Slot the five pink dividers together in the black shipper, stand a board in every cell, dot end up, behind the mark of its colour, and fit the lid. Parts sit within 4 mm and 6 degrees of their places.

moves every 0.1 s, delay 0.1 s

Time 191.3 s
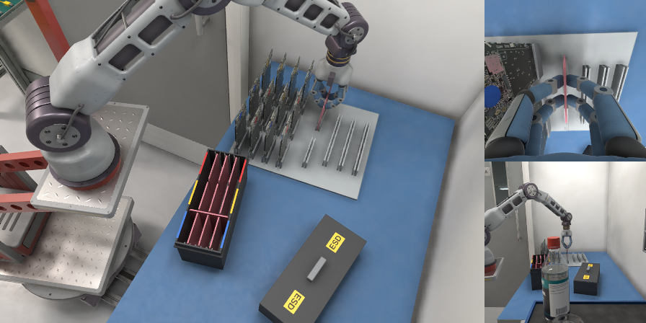C557 R559704438499600500593501462000t518493646i518507646m482507646r482494646e481594413

R500470500
R499461499
R498454498
R494449494500502500500
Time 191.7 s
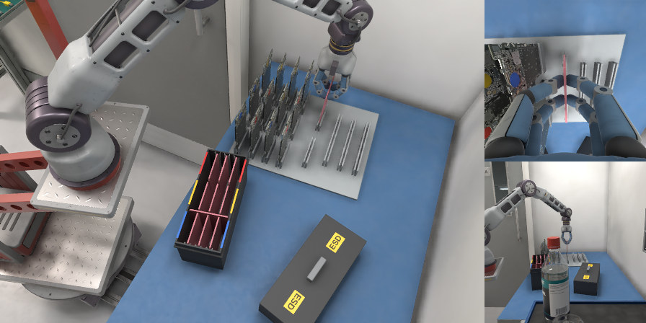C557 R559693438500600500593500463000t518493646i518507646m482507646r482494646e478590412

R488447489500506500500
R480450483500511500500
R474456477500516501500
R469465471500518501500
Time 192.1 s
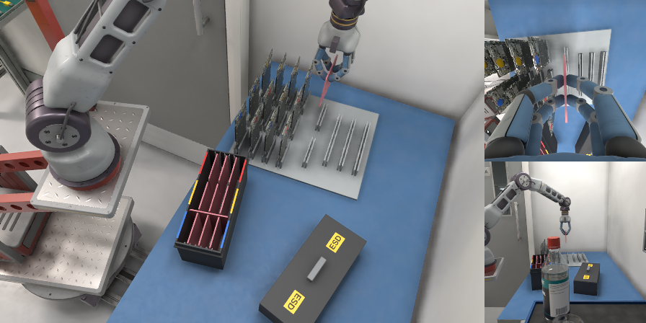C557 R555673434500600500589500455000t518493646i518507646m482507646r482494646e469579408

R465473468499519501500
R463481466499520500500
R464487467500520500500
R465492467500520500500
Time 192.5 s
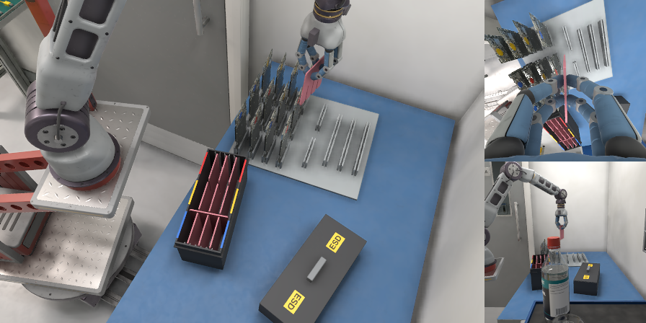C557 R542661422500600500575500433000t518493646i518507646m482507646r482494646e454567401

R465496468500520501500
R465498468499520500500
R466500469500520500500
R466501469500519500500
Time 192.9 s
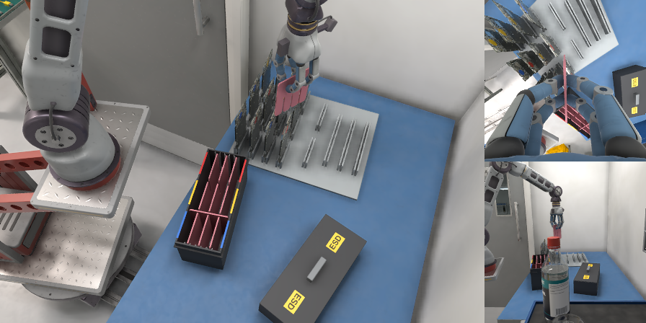C557 R527658409500600500553500415000t518493646i518507646m482507646r482494646e440560394

R466502468500520501500
R466501468499520500500
R465502468499520500500
R464502467500519500500
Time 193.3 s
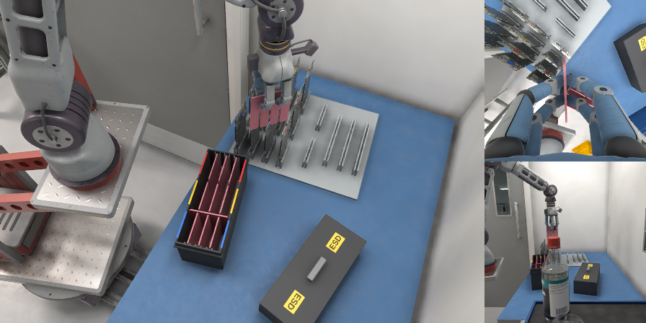C557 R513659396500600500527500404000t518493646i518507646m482507646r482494646e427555389

R463502465500520501500
R461504464500520501500
R460509463499519500500
R463516466499517500500
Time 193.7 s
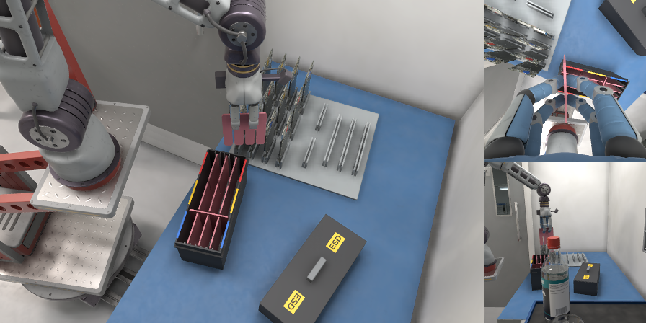C557 R498660382500600500500500400000t518493646i518507646m482507646r482494646e414553387

R469522472499514500500
R479525480500511501500
R489523489500507500500
R496518496
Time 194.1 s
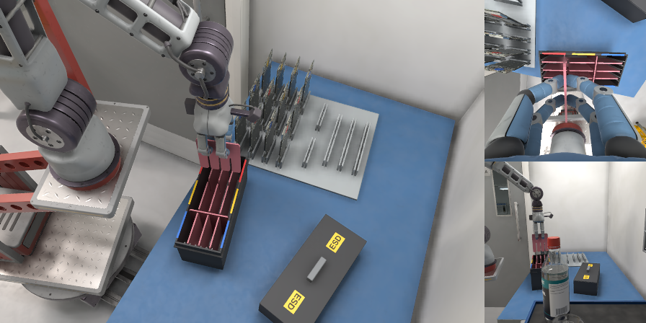C557 R485668370500600500479500402000t518493646i518507646m482507646r482494646e408552386

R499511499
R500505500
R500502500
R500501500
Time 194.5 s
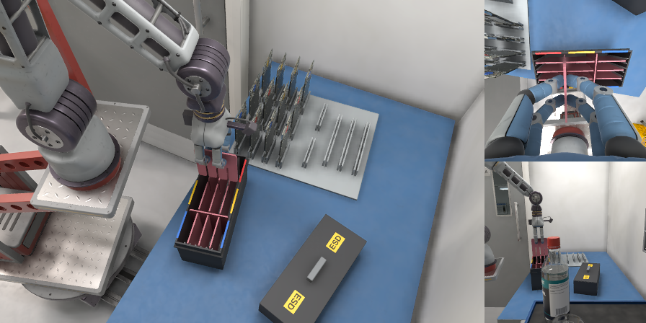C557 R484673369500600500476500403000t518493646i518507646m482507646r482494646e410552385

hold
hold
hold
R501504500
R501508500499501500500
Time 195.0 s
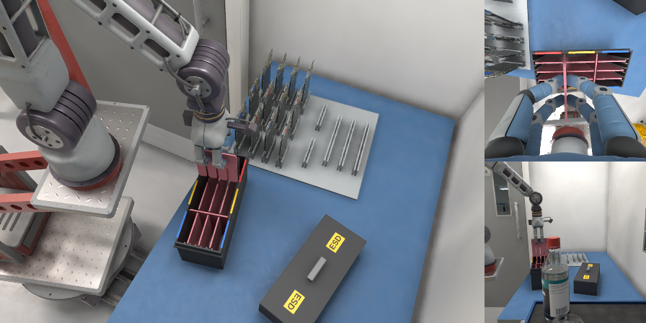C557 R484673369500600499476500403000t518493646i518507646m482507646r482494646e411552385

R501510500
R500510500
R500510500
R500510500
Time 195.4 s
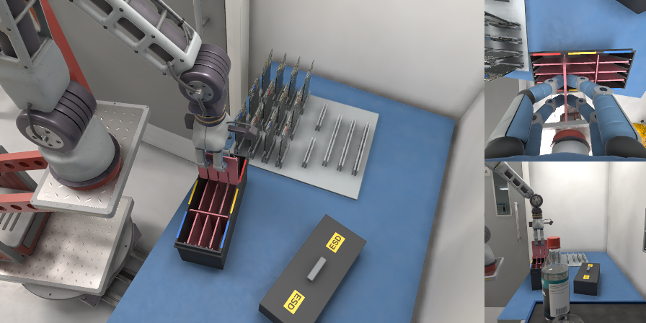C557 R485677369500600499476499403000t518493646i518507646m482507646r482494646e413552385

R500512500
R500516500
R500523500
R500529500
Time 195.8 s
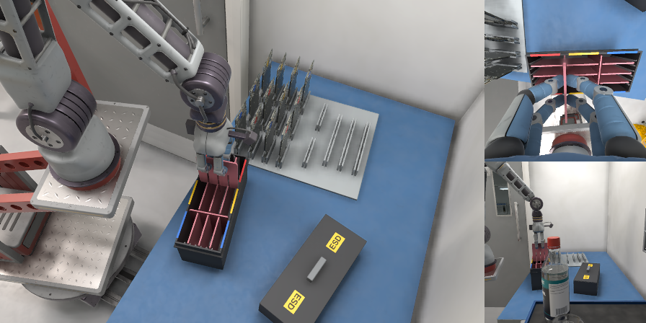C557 R484681369500600499476499403000t518493646i518507646m482507646r482494646e417553384

R500532500m500481490r500519491
R500530500
R500524500
R500516500
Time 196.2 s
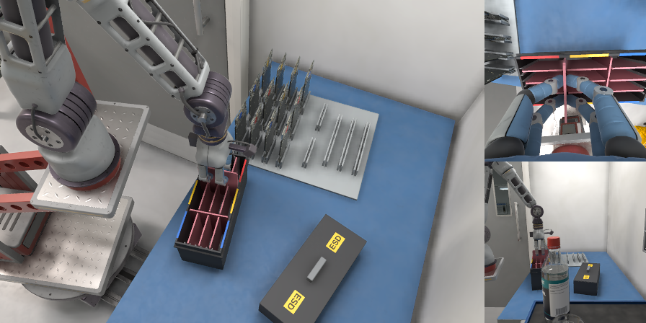C557 R484693369500600499476499403000t518493646i518507646m482507646r482494646e427555382

R500509500
hold
hold
hold
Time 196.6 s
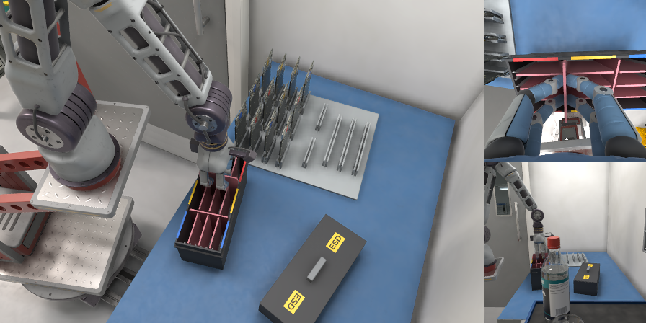C557 R484697369500600499476499403000t518493646i518507646m482507646r482494646e431556381

R500502500t500506498i500490496m500490496r500510496
Rt500501500i500499500m500499500r500501500
R500502500t500499500i500501500m500501500r500499500
hold
Rt500499499i500501499m500500499r500499499
R500499500m500501500r500499500
